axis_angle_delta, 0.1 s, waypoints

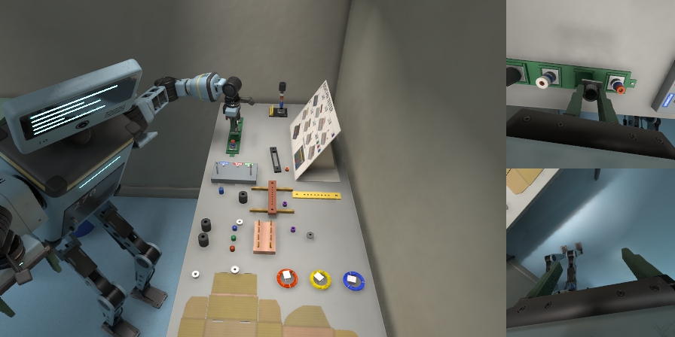R 341 -364 277, 0 0 -100, 0 -100 0, 110. L 277 652 83, 0 0 -100, 30 -95 0, 25. Base. Camera 968 -504 983, -35 68 -65, 89 45 0

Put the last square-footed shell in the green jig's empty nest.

right position: 0.0 0.0 0.0; rotation: -0.97 -0.02 0.26 0.1
left position: -0.9 1.4 -3.5; rotation: 0.06 0.05 1.00 3.6; gripper: 2.1
base: 0.0 0.0 0.0
